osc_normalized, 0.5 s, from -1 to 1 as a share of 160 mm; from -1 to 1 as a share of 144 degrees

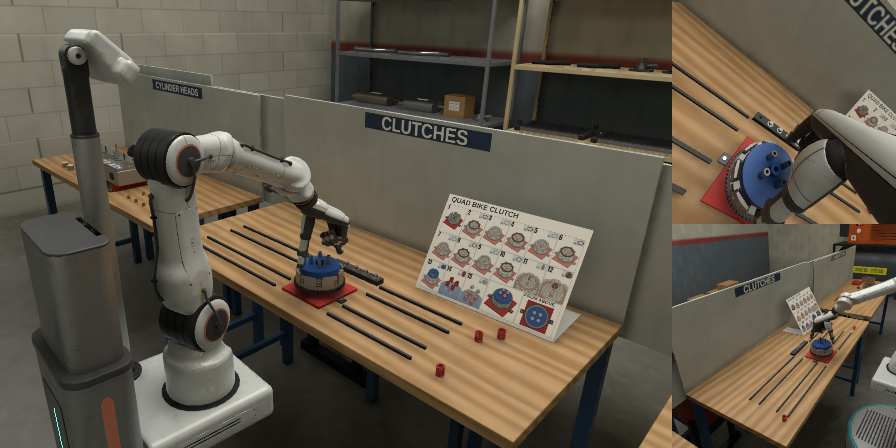R 530 137 118, -3 -2 -100, 100 5 -3, 91, tips 22 -11 176, 21 141 179, 9 62 105, -14 57 94, -30 56 85. Base. Camera -380 -932 755, 62 69 -36, 75 -66 2

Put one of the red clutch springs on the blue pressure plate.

[0.117, -0.422, 0.153, 0.001, -0.003, 0.000, 0.07, -0.001, 0.131, 0.001, 0.001, -0.125, -0.002, 0.000, 0.000, 0.000, 0.000, 0.000, 0.000, 0.000, 0.000, 0.000, 0.000, 0.000, 0.000]
